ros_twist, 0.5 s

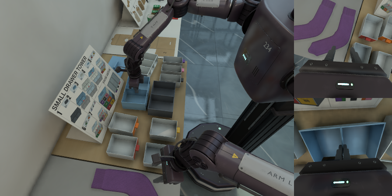R 578 -172 54, 0 0 -100, -19 -98 0, 3. L 510 299 150, 50 0 -86, 0 -100 0, 47. Base. Camera 530 468 812, -1 -61 -79, -100 6 -4

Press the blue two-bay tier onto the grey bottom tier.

right_twist: {linear: {x: 0.015, y: 0.011, z: 0.078}, angular: {x: 0.00, y: 0.01, z: -0.01}}
right_gripper: {position: 0.000}
left_twist: {linear: {x: 0.000, y: -0.001, z: 0.000}, angular: {x: 0.00, y: 0.00, z: 0.00}}
left_gripper: {position: 0.047}
cmd_vel: {linear: {x: 0.000, y: 0.000}, angular: {z: 0.000}}
